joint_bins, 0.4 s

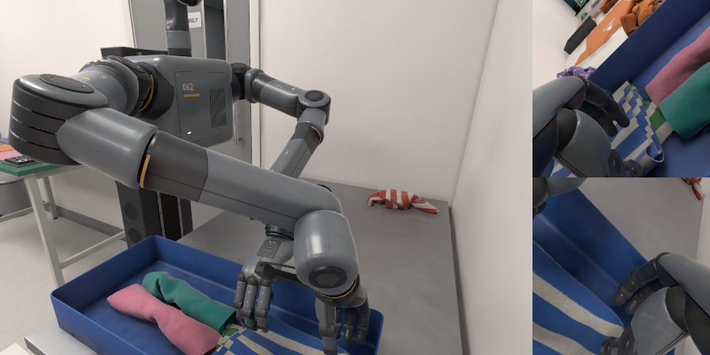R joints 62 67 -79 89 111 -48 -71, 586 -262 852, 14 -16 -98, 1 99 -16, 39, tips 17 19 124, 26 75 125, 6 75 125, -15 75 121. L joints 79 11 -100 85 62 -17 14, 441 -269 856, 8 -17 -98, 2 99 -17, 40, tips 17 -19 124, 26 -75 125, 6 -75 125, -15 -75 121. Torso joints 689. Base. Camera 657 -636 1260, -45 83 -32, 88 48 0

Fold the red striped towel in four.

127 130 136 129 139 124 121 126 128 125 128 128 130 128 128 131 128 128 130 128 135 136 130 139 132 121 129 125 128 130 128 128 126 128 128 126 128 128 126 128 131 128 128 128
